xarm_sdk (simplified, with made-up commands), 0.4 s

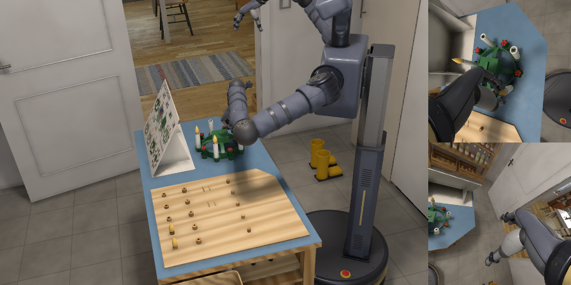R 481 -166 481, 0 0 -100, 100 0 0, 96, tips 15 -12 123, 21 106 124, 4 106 125, -13 107 122, -28 104 102. L 440 141 122, -42 12 -90, -86 25 44, 14, tips 15 -32 124, 24 -61 125, 6 -60 125, -10 -40 63, -21 -39 57. Base. Camera -154 1746 1161, 35 -77 -54, -93 -36 -8
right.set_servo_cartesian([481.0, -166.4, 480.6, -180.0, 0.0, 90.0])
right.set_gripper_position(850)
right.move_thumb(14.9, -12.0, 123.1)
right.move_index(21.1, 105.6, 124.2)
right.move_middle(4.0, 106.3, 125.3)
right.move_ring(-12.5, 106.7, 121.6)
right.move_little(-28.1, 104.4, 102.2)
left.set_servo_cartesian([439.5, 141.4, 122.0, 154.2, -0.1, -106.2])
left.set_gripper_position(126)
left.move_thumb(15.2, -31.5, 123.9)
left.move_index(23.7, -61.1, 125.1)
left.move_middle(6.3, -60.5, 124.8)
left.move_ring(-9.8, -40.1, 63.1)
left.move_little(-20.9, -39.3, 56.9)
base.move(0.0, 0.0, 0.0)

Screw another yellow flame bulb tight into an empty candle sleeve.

right.set_servo_cartesian([481.2, -166.6, 480.5, -180.0, 0.0, 90.0])
left.set_servo_cartesian([438.9, 140.5, 121.6, 154.2, 0.0, -136.7])
left.set_gripper_position(0)
left.move_thumb(16.2, -39.4, 122.0)
left.move_index(22.7, -58.1, 124.1)
left.move_middle(6.3, -56.5, 123.8)
left.move_ring(-9.8, -40.1, 59.2)
left.move_little(-20.1, -40.3, 53.6)
base.move(-0.2, 0.0, 0.0)
